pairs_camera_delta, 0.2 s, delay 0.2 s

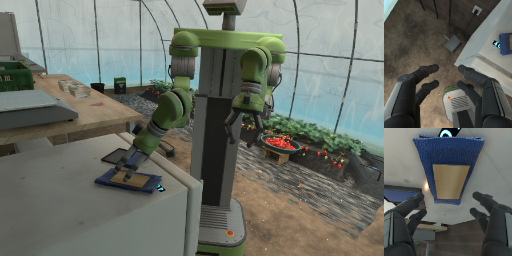R -196 116 769, -59 72 37, -17 34 -93, 94, tips 19 -54 147, 18 56 147, -18 54 147, -18 -54 147. L 153 42 757, -17 99 3, -94 -17 29, 36, tips 18 26 147, 18 -26 146, -18 -26 147, -18 26 147. Camera 453, 6 -93 -35

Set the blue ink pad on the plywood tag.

R: position x=-3 y=-29 z=+35 rotation rx=+3.7 ry=-21.0 rz=-12.0 grip=+1 thumb thumb_x=+0 thumb_y=-2 thumb_z=+0 index index_x=+0 index_y=-1 index_z=+0 middle middle_x=+0 middle_y=+2 middle_z=+0 ring ring_x=+0 ring_y=-2 ring_z=+0 | L: position x=+0 y=-1 z=+1 grip=+1 thumb thumb_x=+0 thumb_y=+0 thumb_z=+0 index index_x=+0 index_y=+0 index_z=+0 middle middle_x=+0 middle_y=-1 middle_z=+0 ring ring_x=+0 ring_y=+0 ring_z=+0
